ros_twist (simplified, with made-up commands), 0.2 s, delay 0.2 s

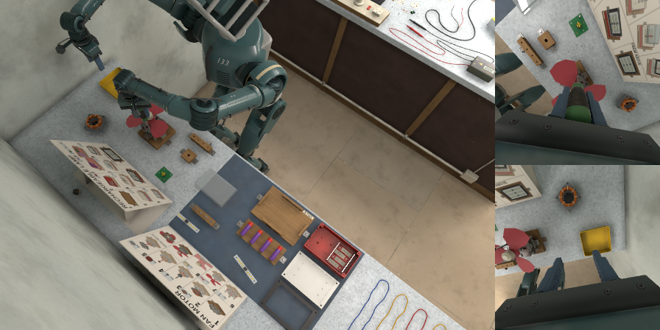R 472 -323 295, 1 0 -100, 18 -98 0, 56. L 452 -38 247, 0 0 -100, 82 -58 0, 29. Base. Camera 599 780 1422, -25 -31 -92, -77 64 0

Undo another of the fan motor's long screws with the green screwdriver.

right_twist: {linear: {x: 0.000, y: 0.000, z: 0.000}, angular: {x: 0.00, y: 0.00, z: 0.00}}
right_gripper: {position: 0.056}
left_twist: {linear: {x: 0.001, y: -0.003, z: -0.003}, angular: {x: -0.01, y: 0.01, z: -2.20}}
left_gripper: {position: 0.001}
cmd_vel: {linear: {x: 0.000, y: 0.000}, angular: {z: 0.00}}
